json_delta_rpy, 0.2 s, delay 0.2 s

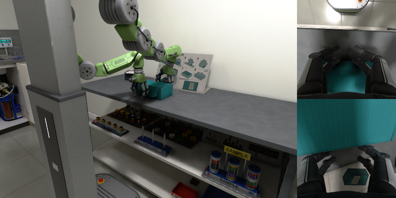R 655 -31 59, -3 33 -95, 1 95 33, 60, tips 18 -38 146, 18 38 147, -18 38 147, -18 -38 146. L 420 -9 34, 7 0 -100, 0 100 0, 34, tips 18 25 146, 18 -25 147, -18 -24 147, -18 24 146. Base. Camera -468 -758 421, 75 57 -34, 61 -79 0

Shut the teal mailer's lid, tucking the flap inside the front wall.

{"right": {"position": {"x": 0.3, "y": 0.2, "z": -0.2}}, "left": {"position": {"x": 9.4, "y": 0.3, "z": 18.8}, "rotation": {"roll": 0.0, "pitch": -0.6, "yaw": 0.0}}}
